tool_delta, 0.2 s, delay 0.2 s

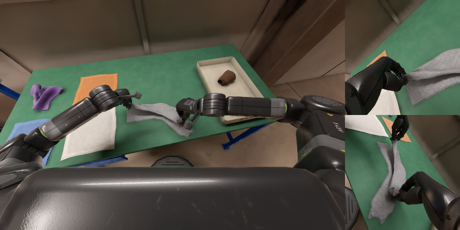R 51 508 271, 0 100 0, -71 0 71, 0, tips 14 51 120, 17 57 126, 4 55 125, -13 50 122, -28 52 109. L -228 507 341, 0 100 0, 16 0 -99, 0, tips 17 -43 122, 21 -58 125, 4 -56 125, -13 -51 122, -27 -54 109. Base. Head 0 60. Camera 1406, 0 88 48, 100 0 0

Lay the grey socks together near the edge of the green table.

R519488538500500500500t505520489i503479491m501492496r500501500l500500500 L491521538500500500501t503473486i498518492m500509496r500500500l500500500 B500500500
